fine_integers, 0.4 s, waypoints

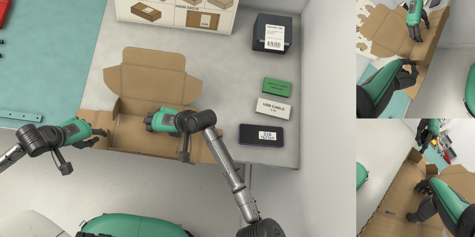R 467 -75 817, 9 0 -100, 13 99 2, 71, tips 14 4 124, 21 90 126, 4 89 125, -13 90 122, -27 91 109. L 382 149 855, -7 5 -100, -77 63 8, 0, tips 32 -78 95, 28 -109 122, 5 -40 64, -10 -37 59, -22 -38 54. Base. Camera 148 -140 1829, 34 2 -94, 14 -99 3
46734,-7462,81712,2020,30445,157,7092,1374,365,12364,2127,8984,12568,365,8930,12489,-1295,9022,12182,-2746,9053,10875,38172,14922,85488,13312,-28013,-1162,0,3246,-7820,9475,2806,-10863,12156,544,-4014,6392,-1008,-3719,5914,-2192,-3783,5419,0,0,0

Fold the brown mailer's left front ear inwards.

46701,-7837,80548,1838,30520,-85,7165,1079,282,12359,2227,8884,12568,394,8956,12473,-1299,9059,12160,-2788,9162,10800,35943,9417,86742,14472,-26263,-3410,0,3286,-7875,9482,2906,-11013,12161,543,-4015,6384,-1019,-3724,5898,-2170,-3785,5415,4,-10,0
